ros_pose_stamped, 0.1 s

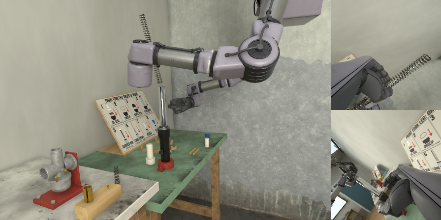R 448 -60 229, -37 93 0, 93 37 0, 44, tips 15 17 124, 23 76 126, 5 76 125, -11 40 66, -27 37 60. L 486 202 477, -30 -90 32, -95 31 -2, 16, tips 15 -29 124, 22 -60 126, 5 -60 125, -12 -43 56, -28 -40 51. Base. Camera 151 1060 415, 31 -93 -18, -95 -31 -6
right_pose: {position: {x: 0.4483, y: -0.0601, z: 0.2293}, orientation: {x: -0.398, y: -0.586, z: -0.398, w: 0.583}}
right_gripper: {position: 0.0438}
right_thumb: {thumb_x: 0.0151, thumb_y: 0.0174, thumb_z: 0.1240}
right_index: {index_x: 0.0231, index_y: 0.0763, index_z: 0.1256}
right_middle: {middle_x: 0.0050, middle_y: 0.0760, middle_z: 0.1252}
right_ring: {ring_x: -0.0113, ring_y: 0.0402, ring_z: 0.0656}
right_little: {little_x: -0.0270, little_y: 0.0373, little_z: 0.0596}
left_pose: {position: {x: 0.4859, y: 0.2020, z: 0.4769}, orientation: {x: 0.336, y: -0.474, z: 0.481, w: 0.656}}
left_gripper: {position: 0.0159}
left_thumb: {thumb_x: 0.0152, thumb_y: -0.0293, thumb_z: 0.1242}
left_index: {index_x: 0.0216, index_y: -0.0601, index_z: 0.1258}
left_middle: {middle_x: 0.0050, middle_y: -0.0604, middle_z: 0.1251}
left_ring: {ring_x: -0.0118, ring_y: -0.0427, ring_z: 0.0558}
left_little: {little_x: -0.0278, little_y: -0.0404, little_z: 0.0507}
base: {forward: 0.0000, left: 0.0000, turn_left: 0.000}

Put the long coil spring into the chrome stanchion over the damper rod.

right_pose: {position: {x: 0.4484, y: -0.0600, z: 0.2294}, orientation: {x: -0.398, y: -0.586, z: -0.398, w: 0.583}}
right_gripper: {position: 0.0439}
right_thumb: {thumb_x: 0.0151, thumb_y: 0.0167, thumb_z: 0.1240}
right_index: {index_x: 0.0228, index_y: 0.0763, index_z: 0.1256}
right_middle: {middle_x: 0.0050, middle_y: 0.0761, middle_z: 0.1259}
right_ring: {ring_x: -0.0116, ring_y: 0.0400, ring_z: 0.0653}
right_little: {little_x: -0.0272, little_y: 0.0371, little_z: 0.0590}
left_pose: {position: {x: 0.4819, y: 0.2010, z: 0.4748}, orientation: {x: 0.312, y: -0.463, z: 0.485, w: 0.673}}
left_gripper: {position: 0.0012}
left_thumb: {thumb_x: 0.0177, thumb_y: -0.0513, thumb_z: 0.1171}
left_index: {index_x: 0.0207, index_y: -0.0470, index_z: 0.1211}
left_middle: {middle_x: 0.0050, middle_y: -0.0521, middle_z: 0.1217}
left_ring: {ring_x: -0.0116, ring_y: -0.0427, ring_z: 0.0558}
left_little: {little_x: -0.0274, little_y: -0.0396, little_z: 0.0511}
base: {forward: 0.0000, left: -0.0001, turn_left: 0.000}
